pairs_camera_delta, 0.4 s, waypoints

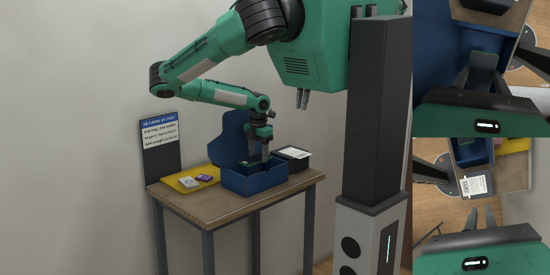R 382 -126 1750, -12 98 18, -61 -21 76, 18. L 195 72 1629, 5 95 32, 61 23 -76, 59. Base. Camera 699, -4 -95 -32

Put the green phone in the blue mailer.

R: position x=+0 y=+0 z=+0 rotation rx=+0.0 ry=+0.0 rz=-0.1 | L: position x=+1 y=+47 z=+18 grip=-6 | base forward=+0 left=+0 turn_left=+0.0
